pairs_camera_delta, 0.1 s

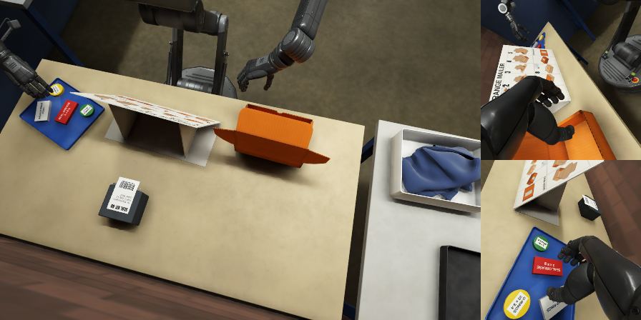R -728 -275 1046, 2 32 95, 74 63 -22, 57, tips 15 11 124, 21 83 126, 4 83 126, -13 84 122, -27 85 109. L 53 -253 955, -2 47 88, 97 22 -10, 52, tips 15 -14 124, 21 -80 125, 4 -81 125, -12 -81 121, -27 -83 109. Base. Camera 1818, -2 -32 -95

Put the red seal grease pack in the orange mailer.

R: position x=+13 y=+24 z=+0 rotation rx=-0.5 ry=-4.4 rz=-13.0 grip=-1 thumb thumb_x=+0 thumb_y=+1 thumb_z=+0 index index_x=+0 index_y=+0 index_z=+0 middle middle_x=+0 middle_y=-1 middle_z=+0 ring ring_x=+0 ring_y=+0 ring_z=+0 little little_x=+0 little_y=+0 little_z=+0 | L: position x=+0 y=+0 z=+0 rotation rx=+0.0 ry=-0.1 rz=+0.0 grip=-1 thumb thumb_x=+0 thumb_y=+0 thumb_z=+0 index index_x=+0 index_y=+1 index_z=-1 ring ring_x=+0 ring_y=-1 ring_z=+0 little little_x=+0 little_y=-1 little_z=+0 | base forward=+0 left=+0 turn_left=+0.0
